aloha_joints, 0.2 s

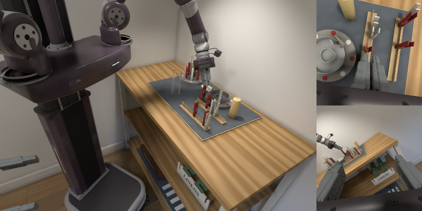R joints 79 57 44 74 -132 -89 -154, 259 -345 1019, 60 79 -7, 72 -58 -38, 94. L joints 49 26 66 58 -130 -37 -123, 407 426 970, 39 -26 -88, -53 -85 2, 7. Torso joints 856. Base. Camera 625 -408 1408, -42 70 -57, 85 52 2
[0.851, 0.445, 1.151, 1.015, -2.274, -0.654, -2.141, 0.07, 1.385, 0.992, 0.770, 1.296, -2.307, -1.558, -2.691, 1.00, 0.856, 0.000, 0.000, 0.000]

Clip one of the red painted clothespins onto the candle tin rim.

[0.855, 0.607, 1.009, 0.905, -2.353, -0.709, -2.046, 0.00, 1.385, 0.991, 0.770, 1.297, -2.306, -1.557, -2.691, 1.00, 0.856, 0.000, 0.000, 0.000]
